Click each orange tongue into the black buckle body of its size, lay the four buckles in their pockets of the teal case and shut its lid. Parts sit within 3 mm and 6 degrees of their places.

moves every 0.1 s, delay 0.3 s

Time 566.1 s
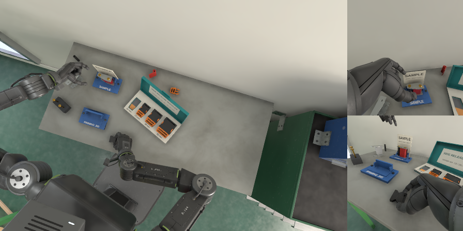C581 R442762261445583512522500598015t513520604i513559605m505536559r492533553l482533548e533722212 L417722324559581496493500400034t513493604i513429605m505464562r492467556l482468551e327679261

R508457504e510473512
R511444505e513464515
R512435506t501505499i501494499m500501500r499501499l500501499e514459515
R514432507t501507499i501493499m500501499e514454514
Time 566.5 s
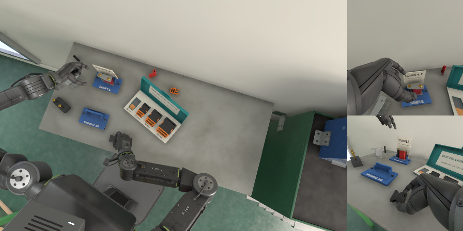C581 R442757262445583512522500598016t513519604i513559605m505536556r492534550l482533546e534720213 L417722324559581496493500400034t513493604i513429605m505464562r492467556l482468551e327679261

R517432509t501508498i501492498m500501498r500501498l500501499e516452509
R522436513t501509498i501491498l500501499e518451502
R532445520t501511498i501489497m500500498r500501498l500501499
R542456527500499500500t501512497i501488497l500501499
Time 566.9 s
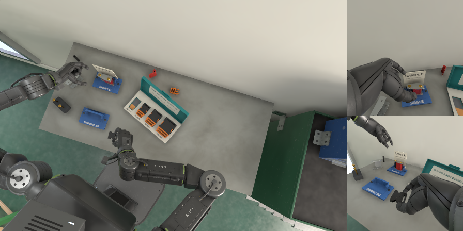C581 R447737264445583512522500598016t513519604i513559605m505537555r491535549l482534545e538708218 L417722324559581496493500400034t513493604i513429605m505464562r492467556l482468551e327679261

R551471532t501508498i501492498
R557484536t500504499i501496499
R559493537m500500501r500500501e518488473
R560497538m500500502l501499501e514488478
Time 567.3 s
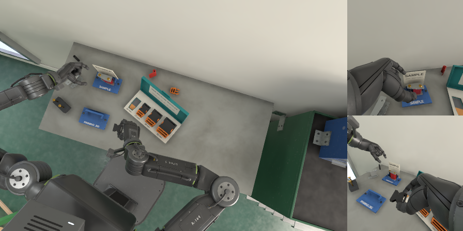C581 R457720272446583512521500598015t513520604i513558605m505537553r492536547l481535543e545693216 L417722324559581496493500400034t513493604i513429605m505464562r492467556l482468551e327679261

R560499538t500506499i500494499
R560499539t500508499i500493499
R560499539t501509498i501491498m500500499r500500499l500500499
R560499538t501510498i502490498l500501499
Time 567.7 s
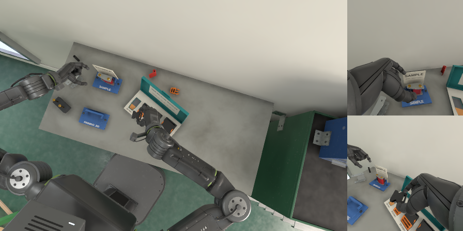C581 R476717284445583511521501598016t513519604i513559605m505537554r492536548l482535544e552688207 L417722324559581496493500400034t513493604i513429605m505464562r492467556l482468551e327679261

R560502538t501511497i502488497
R559506537t501512497m500501499
R555518535t501513498i501487497e492508514
R549531531
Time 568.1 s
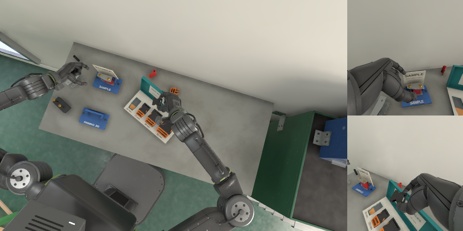C581 R496717298445583511521500598016t513520604i513559605m505537554r492536548l482535543e553686205 L417722324559581496494500400034t513493604i513429605m505464562r492467556l482468551e327679260

R539546525t501513497
R529558518
R521565513
R515569509
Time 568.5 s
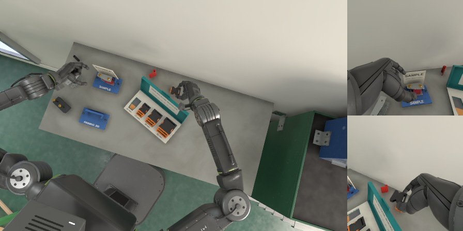C581 R513723309445583511521500598016t513520605i513559605m505538553r492536547l482535543e551688208 L417722324559581496494500400034t513493604i513429605m505464562r492467556l482468551e327679260

R512568507
R510564506
R507552504
R504540502500500500500
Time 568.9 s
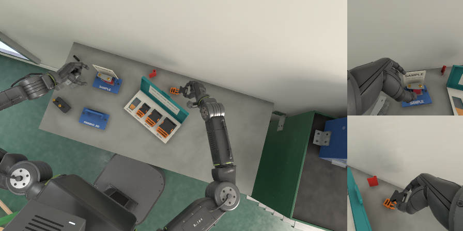C581 R521744314445583512521500598016t513520604i512559605m505538553r492536547l482535543e547699212 L417722324559581496494500400034t513493604i513429605m505464562r492467556l482468551e327679260

R502524500
hold
R500503499
Rt500508498i502491498
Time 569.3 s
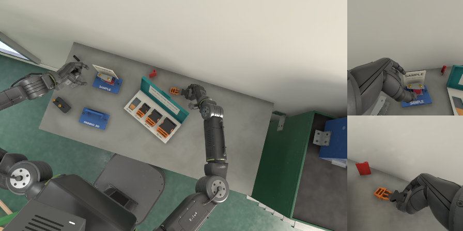C581 R524761316445583512521500598016t513520604i512559605m505538553r492536547l482535543e540709215 L417722324559581496494500400034t513493604i513429605m505464562r492467556l482468551e327679260

Rt499504499i501494499
Rm500499501r500500501
R498500499m500499502l500499501
R494500499t500506499e500497502
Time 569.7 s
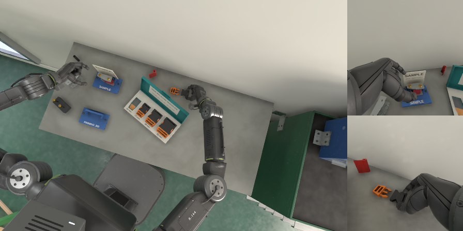C581 R524762316445583512521500598016t513520604i513559605m505538553r492536547l482535543e538711216 L417722324559581496493500400034t513493604i513429605m505464562r492467556l482468551e327679260

R490500500
R486500501t500508499i501492499
R483500502t500509498i501490498m500500499
R481500502t500510498i501489497r500500499l500501499
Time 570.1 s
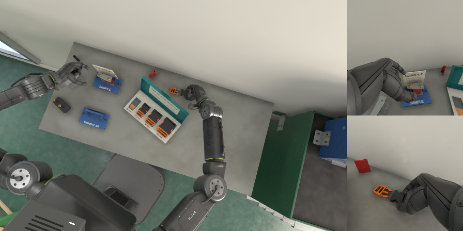C581 R523762317445583511521500598016t512519604i513559605m505537555r492536548l482534544e538710216 L417722324559581496493500400034t513493604i513429605m505464562r492467556l482468551e327679260

R484500502t501512498i502488497m500500498
Rt501513497i502487496
hold
hold
